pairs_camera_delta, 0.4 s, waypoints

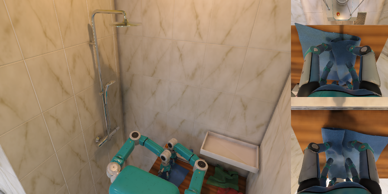R 228 574 1626, 0 87 49, 29 47 -83, 53, tips 0 -33 123, 33 0 123, 0 33 123, -34 0 123. L 162 640 1511, 3 88 48, -96 16 -23, 53, tips 0 32 123, 34 0 123, 0 -34 123, -33 0 123. Base. Camera 1357, 0 -87 -49

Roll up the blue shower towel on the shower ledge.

R: position x=+4 y=+19 z=+8 rotation rx=+5.1 ry=-4.7 rz=+8.4 grip=-10 thumb thumb_x=+0 thumb_y=+3 thumb_z=-1 index index_x=-5 index_y=+0 index_z=-1 middle middle_x=+0 middle_y=-5 middle_z=-1 ring ring_x=+5 ring_y=+0 ring_z=-1 | L: position x=+17 y=+21 z=+7 rotation rx=+5.3 ry=-4.8 rz=+8.6 grip=-8 thumb thumb_x=+0 thumb_y=-2 thumb_z=+0 index index_x=-4 index_y=+0 index_z=+0 middle middle_x=+0 middle_y=+4 middle_z=+0 ring ring_x=+4 ring_y=+0 ring_z=+0 | base forward=+0 left=+0 turn_left=+0.0
